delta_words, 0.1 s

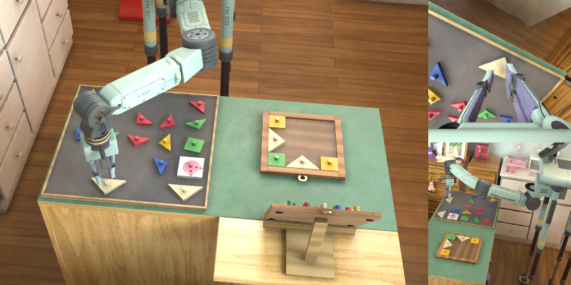R -260 1217 961, 0 100 1, -94 1 -35, 24. Base. Camera 2022, 2 75 66, 100 -3 0

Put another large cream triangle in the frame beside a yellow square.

R down 7 near 1 tipaway 0 B500500500
